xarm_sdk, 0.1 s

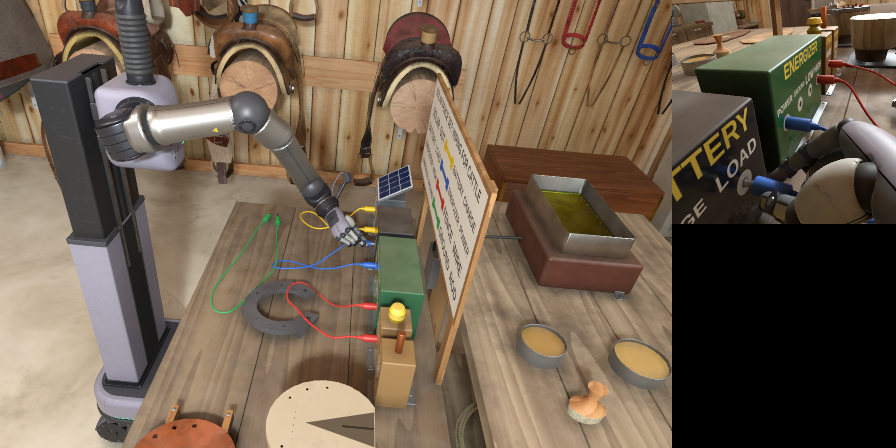R 623 -116 64, 81 2 -59, 2 -100 0, 0, tips 11 32 103, 13 52 105, 6 38 53, -8 36 47. Base. Camera 563 -1122 759, -1 84 -54, 100 6 7
arm.set_servo_cartesian([622.7, -115.5, 64.0, 179.8, -53.7, 1.4])
arm.set_gripper_position(4)
arm.move_thumb(10.5, 31.9, 103.0)
arm.move_index(13.0, 51.7, 104.7)
arm.move_middle(5.6, 38.1, 53.1)
arm.move_ring(-8.5, 36.0, 47.1)
base.move(0.0, 0.0, 0.0)

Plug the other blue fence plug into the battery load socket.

arm.set_servo_cartesian([640.4, -116.3, 62.9, 179.9, -54.0, 1.6])
arm.set_gripper_position(0)
arm.move_thumb(19.6, 70.7, 76.0)
arm.move_index(23.1, 10.0, 75.0)
arm.move_middle(5.6, 38.2, 53.0)
arm.move_ring(-8.5, 36.1, 47.1)
base.move(0.1, 0.0, 0.0)
